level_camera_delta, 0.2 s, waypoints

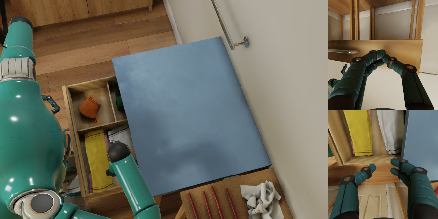R -87 1359 347, 1 100 0, 96 -1 27, 32, tips 0 -25 145, 12 24 146, -12 24 147. L -400 1487 659, 94 34 -8, 9 -1 100, 0, tips 0 5 144, 12 -3 146, -12 -4 146. Base. Camera 2180, 4 91 41, 100 -5 0

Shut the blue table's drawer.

R500500500500500500501t500499500i500501500m500501500 L502503499500499500500t500500499i500500500m500501500
